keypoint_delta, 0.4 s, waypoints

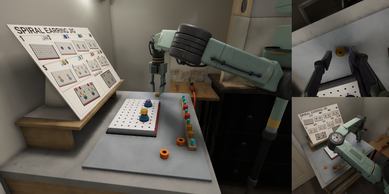R 61 293 823, 0 100 0, 87 0 -49, 40. Base. Camera 345, 0 38 92, 100 1 0

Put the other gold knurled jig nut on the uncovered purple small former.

R500522500 B500500500
